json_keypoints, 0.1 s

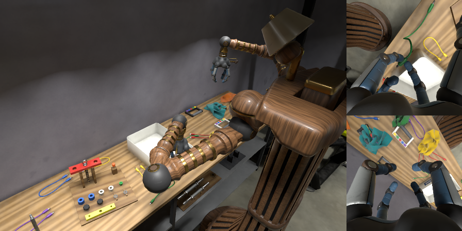R 644 -370 445, 0 0 -100, 0 100 0, 65, tips 0 -42 179, 42 0 179, 0 42 179, -42 0 179. L 392 329 196, 0 1 -100, 9 100 1, 162, tips 0 147 155, 15 0 179, 0 -34 132, -12 0 177. Base. Camera -285 1081 1170, 58 -61 -54, -70 -72 5
{"right": {"points": [644.7, -370.1, 565.1, 644.4, -413.0, 445.2, 644.4, -327.7, 445.0], "thumb": [0.0, -42.4, 178.6], "index": [42.5, 0.0, 179.0], "middle": [0.0, 42.5, 179.0], "ring": [-42.5, 0.0, 179.0]}, "left": {"points": [392.1, 327.8, 316.3, 400.0, 419.3, 197.0, 383.5, 238.2, 195.5], "thumb": [0.0, 147.3, 155.4], "index": [15.5, -0.1, 178.7], "middle": [0.0, -34.2, 132.3], "ring": [-12.2, -0.1, 177.2]}, "base": [0.0, 0.0, 0.000]}

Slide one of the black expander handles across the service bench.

{"right": {"points": [644.7, -370.2, 565.1, 644.4, -413.4, 445.2, 644.4, -327.3, 445.0], "thumb": [0.0, -42.8, 179.0], "index": [42.8, 0.0, 179.1], "middle": [0.0, 42.8, 179.1], "ring": [-42.8, 0.0, 179.1]}, "left": {"points": [389.1, 297.4, 280.2, 397.6, 388.8, 160.7, 380.9, 207.6, 159.6], "thumb": [0.0, 148.3, 154.4], "index": [0.2, -0.2, 169.8], "middle": [0.1, -34.3, 132.2], "ring": [2.7, 0.2, 167.8]}, "base": [-0.1, 0.2, 0.000]}
